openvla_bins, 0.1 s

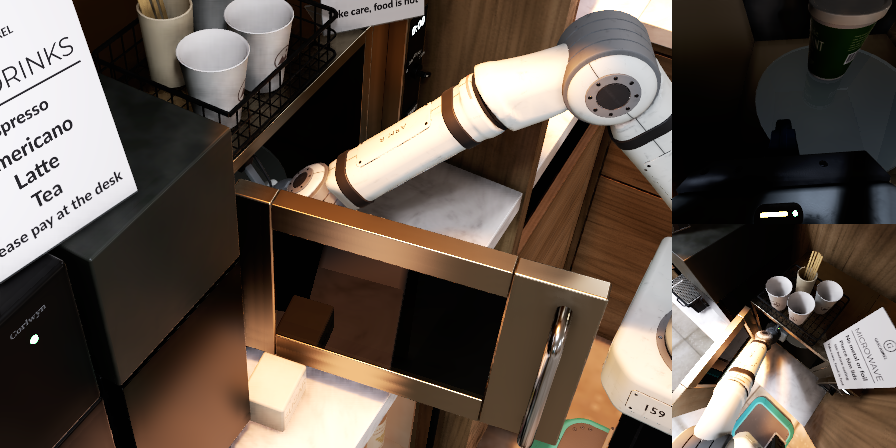R -177 14 1316, -71 20 68, 43 -63 64, 0. Camera 970, 3 -70 -71

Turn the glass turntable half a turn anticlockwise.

134 126 130 128 130 131 0
